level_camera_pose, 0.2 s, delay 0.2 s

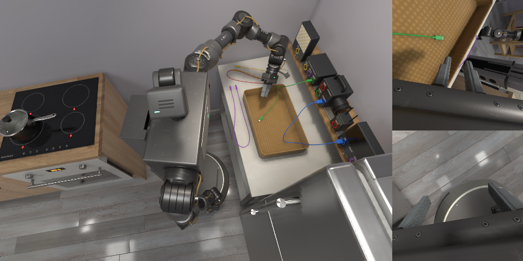R -68 1472 84, -31 88 -36, -95 -24 22, 110. L 309 1027 691, -27 69 -67, -65 -64 -41, 26. Base. Camera 1968, -8 90 42, 100 9 0
R483868271469588464405476522110 L577757423473569433435436459026 B500500500

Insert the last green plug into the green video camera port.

L573762418470587461411459479026
